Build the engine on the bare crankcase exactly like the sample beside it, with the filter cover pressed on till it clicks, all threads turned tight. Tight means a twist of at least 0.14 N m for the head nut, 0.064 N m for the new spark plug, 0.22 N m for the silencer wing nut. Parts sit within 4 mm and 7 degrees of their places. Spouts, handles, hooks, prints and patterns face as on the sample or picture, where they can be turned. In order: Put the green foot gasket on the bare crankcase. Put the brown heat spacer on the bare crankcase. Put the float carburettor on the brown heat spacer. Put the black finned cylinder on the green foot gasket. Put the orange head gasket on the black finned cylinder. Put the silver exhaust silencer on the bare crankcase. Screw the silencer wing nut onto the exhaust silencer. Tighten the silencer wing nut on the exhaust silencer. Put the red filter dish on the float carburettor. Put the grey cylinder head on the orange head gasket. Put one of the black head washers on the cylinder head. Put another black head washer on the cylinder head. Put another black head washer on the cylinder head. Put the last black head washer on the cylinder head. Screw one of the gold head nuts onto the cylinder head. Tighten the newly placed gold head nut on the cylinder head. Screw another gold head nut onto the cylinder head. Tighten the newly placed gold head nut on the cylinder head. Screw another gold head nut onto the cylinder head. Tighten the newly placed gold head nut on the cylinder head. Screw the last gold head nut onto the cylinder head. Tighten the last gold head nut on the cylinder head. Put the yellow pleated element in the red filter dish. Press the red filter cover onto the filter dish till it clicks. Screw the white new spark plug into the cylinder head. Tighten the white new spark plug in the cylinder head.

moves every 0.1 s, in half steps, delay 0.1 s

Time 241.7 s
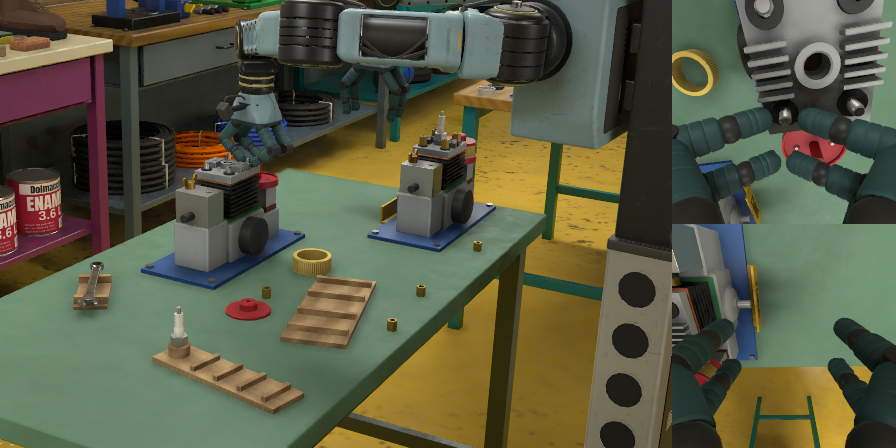C519 R519612749500600501411500545075t519455631i519546631m481546631r481455631e590555778 L468626691500600500420500560017t519517609i519484608m481489609r481511609e494557620

hold
L502490499
L502478499m500499500
L503460500
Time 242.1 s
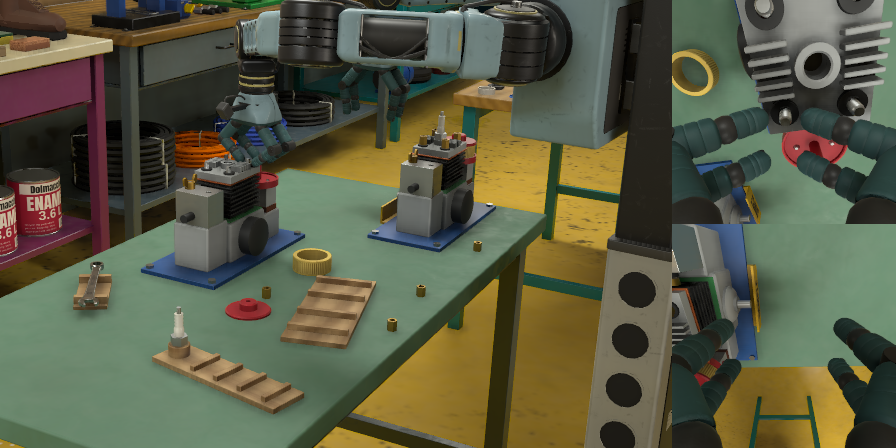C519 R519612749500600501411500545075t519455631i519546631m481546631r481455631e590555778 L468626691500600500420500560019t519518609i519482609m481483609r481518609e494557620

L503448500
L503448500
L502458499
L502474499
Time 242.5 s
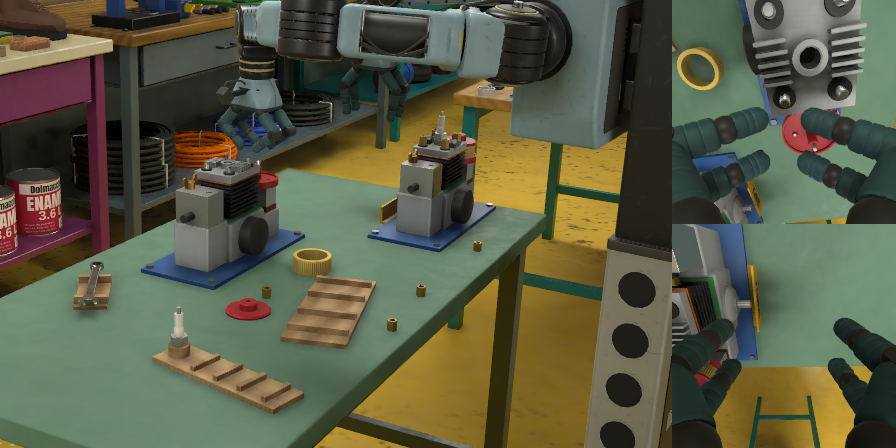C519 R519612749500600501411500545075t519455631i519546631m481546631r481455631e590555778 L468618691500600500420499560019t519518609i519482609m481482609r481518609e494554619

hold
hold
hold
hold
